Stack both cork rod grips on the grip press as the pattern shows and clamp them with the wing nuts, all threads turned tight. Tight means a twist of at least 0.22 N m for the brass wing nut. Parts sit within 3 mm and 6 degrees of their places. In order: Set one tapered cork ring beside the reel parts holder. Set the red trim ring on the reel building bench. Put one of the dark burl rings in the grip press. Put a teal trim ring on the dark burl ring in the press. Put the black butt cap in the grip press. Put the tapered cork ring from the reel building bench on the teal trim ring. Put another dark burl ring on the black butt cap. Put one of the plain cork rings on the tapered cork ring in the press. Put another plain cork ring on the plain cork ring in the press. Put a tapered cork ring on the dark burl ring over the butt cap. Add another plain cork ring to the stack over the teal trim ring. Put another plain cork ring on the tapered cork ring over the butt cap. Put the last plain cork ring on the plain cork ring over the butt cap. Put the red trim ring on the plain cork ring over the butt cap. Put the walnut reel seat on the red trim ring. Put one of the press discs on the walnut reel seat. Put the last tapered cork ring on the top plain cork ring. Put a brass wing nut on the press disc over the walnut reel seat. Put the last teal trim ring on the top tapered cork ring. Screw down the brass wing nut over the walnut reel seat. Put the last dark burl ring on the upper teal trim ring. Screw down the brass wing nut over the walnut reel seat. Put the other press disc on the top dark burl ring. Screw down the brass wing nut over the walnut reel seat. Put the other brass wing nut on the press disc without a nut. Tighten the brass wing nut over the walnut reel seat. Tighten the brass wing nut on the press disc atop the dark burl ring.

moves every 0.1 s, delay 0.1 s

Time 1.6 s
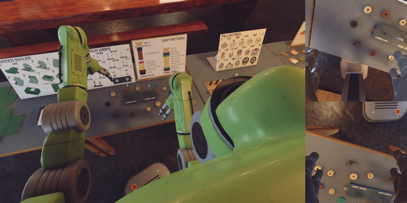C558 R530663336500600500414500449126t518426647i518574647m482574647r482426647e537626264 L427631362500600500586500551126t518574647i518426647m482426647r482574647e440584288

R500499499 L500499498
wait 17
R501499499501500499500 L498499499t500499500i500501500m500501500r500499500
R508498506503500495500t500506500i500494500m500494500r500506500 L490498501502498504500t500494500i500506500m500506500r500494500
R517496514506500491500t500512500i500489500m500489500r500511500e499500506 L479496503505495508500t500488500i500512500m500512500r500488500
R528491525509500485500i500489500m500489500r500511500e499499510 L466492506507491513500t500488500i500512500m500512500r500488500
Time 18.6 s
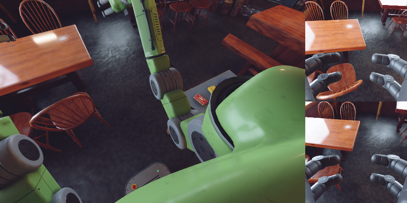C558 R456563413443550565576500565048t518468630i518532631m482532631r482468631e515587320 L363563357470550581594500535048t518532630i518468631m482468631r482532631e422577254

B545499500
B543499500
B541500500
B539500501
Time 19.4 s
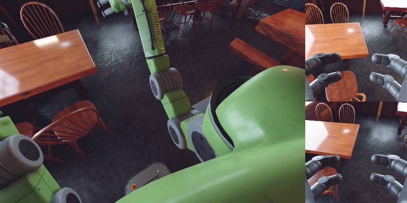C558 R456563413443550566576500565048t518468630i518532631m482532631r482468631e514587321 L363563357470550581594500535048t518532630i518468631m482468631r482532631e422577255

B530500500
B528499500
B525500501
B523500501
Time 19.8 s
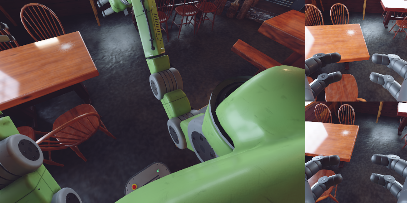C558 R456563413443550565576500565048t518468630i518532631m482532631r482468631e514587321 L363563357470550581594500535048t518532630i518468631m482468631r482532631e422577255

B521500500
B520499500
B517500500
B515500500
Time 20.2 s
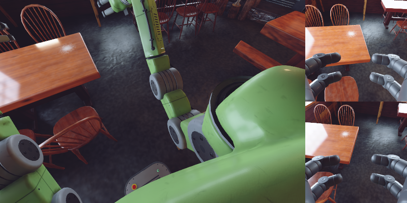C558 R456563413443550566576500565048t518468630i518532631m482532631r482468631e514587322 L363563357470550581594500535048t518532630i518468631m482468631r482532631e421577256

B512500500
B510500500
B508500500
B506500500
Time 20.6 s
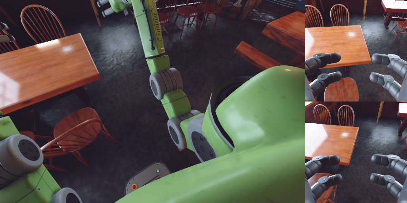C558 R456563412443550565576500565048t518468630i518532631m482532631r482468631e514587321 L363563357470550581594500535048t518532630i518468631m482468631r482532631e421577256

hold
hold
hold
hold
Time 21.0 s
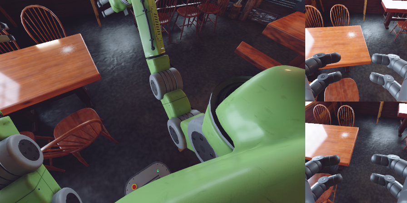C558 R456563413443550565576500565048t518468630i518532631m482532631r482468631e513587322 L363563357470550581594500535048t518532630i518468631m482468631r482532631e421577256

hold
hold
hold
hold
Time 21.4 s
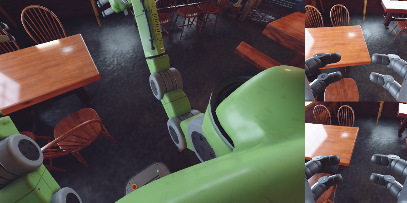C558 R456563413443550566576500565048t518468630i518532631m482532631r482468631e513587323 L363563357470550581594500535048t518532630i518468631m482468631r482532631e421577257

B502500499
B504500497
B507500495
B509500493
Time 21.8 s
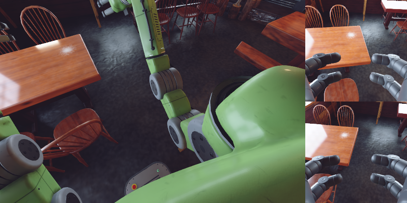C558 R456563413443550566576500565048t518468630i518532631m482532631r482468631e513587323 L363563357469550581594500535048t518532630i518468631m482468631r482532631e420577257

B511500491
B513500490
B516500488
B519500486
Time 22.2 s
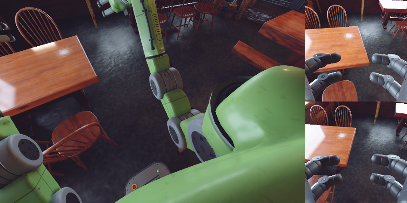C558 R456563413443550565576500565048t518468630i518532631m482532631r482468631e513587322 L363563357470550581594500535048t518532630i518468631m482468631r482532631e421577256

B520499485
B522499483
B525499481
B527500479
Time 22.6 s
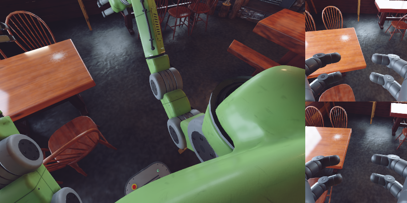C558 R456563413443550566576500565048t518468630i518532631m482532631r482468631e513587322 L363563357470550581594500535048t518532630i518468631m482468631r482532631e421577255

B529500478
B531499477
B534499475
B535499474
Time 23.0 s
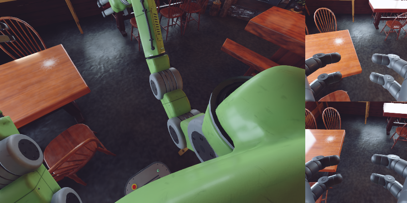C558 R456563413443550566576500565048t518468630i518532631m482532631r482468631e513587322 L363563357470550581594500535048t518532630i518468631m482468631r482532631e421577255

B537499472
B538499470
B540499469
B542499468
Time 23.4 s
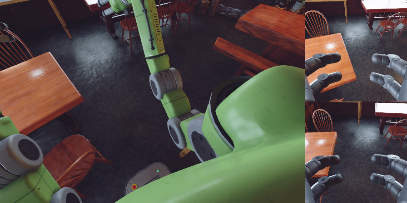C558 R456563413443550566576500565048t518468630i518532631m482532631r482468631e513587321 L363563357470550581594500535048t518532630i518468631m482468631r482532631e421577254

B544499467
B546498465
B547498465
B548498464
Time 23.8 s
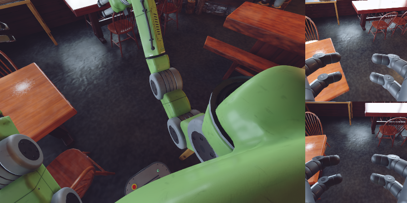C558 R456563413443550566576500565048t518468630i518532631m482532631r482468631e513587321 L363563357470550581594500535048t518532630i518468631m482468631r482532631e422577254

B549499462
B551498461
B552498461
B553498460
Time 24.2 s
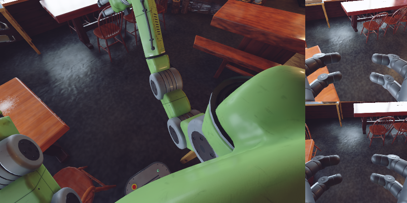C558 R456563413443550566576500565048t518468630i518532631m482532631r482468631e513587321 L363563357470550581594500535048t518532630i518468631m482468631r482532631e422577253

B554498459
B555498458
B556498458
B557498457
